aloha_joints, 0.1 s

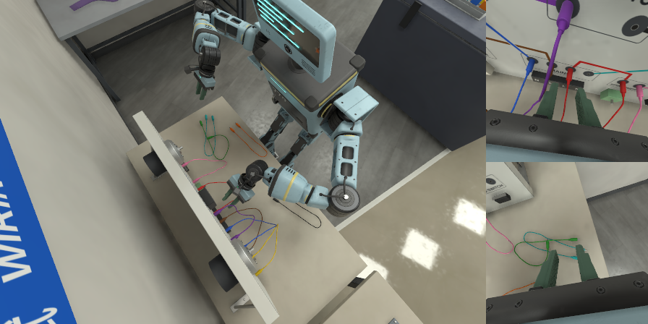R joints 125 73 -90 140 78 -87 72, 406 -296 253, 42 -4 -90, -8 -100 0, 30. L joints 114 46 -99 113 44 -68 79, 598 205 199, 71 0 -70, 0 -100 0, 30. Torso joints 446. Base. Camera 657 403 1133, -22 -30 -93, -80 60 -1
[1.986, 0.810, -1.722, 1.973, 0.763, -1.194, 1.374, 0.27, 2.175, 1.265, -1.571, 2.446, 1.355, -1.524, 1.260, 0.27, 0.446, 0.000, 0.000, 0.000]

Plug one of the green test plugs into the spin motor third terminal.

[2.069, 0.882, -1.696, 2.101, 0.901, -1.287, 1.361, 0.27, 2.171, 1.264, -1.574, 2.446, 1.351, -1.523, 1.262, 0.27, 0.447, 0.000, 0.000, 0.000]
